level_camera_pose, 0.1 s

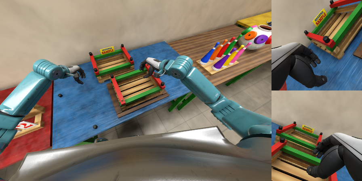R 45 396 372, -44 89 9, -30 -24 92, 37, tips 14 21 124, 22 72 125, 4 73 126. L -349 465 376, 4 100 1, 14 0 -99, 37, tips 15 -21 124, 22 -72 125, 4 -73 126. Base. Camera 609, 0 85 53, 100 0 0
R511599343456589509470476592037t500500500i500500500m500500500 L413616344504600501514500401037t500500500i500500500m500500500 B500500500

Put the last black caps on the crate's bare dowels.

R498601342454589505457472586037t500499501 L400619341492600500506500400037m499500500
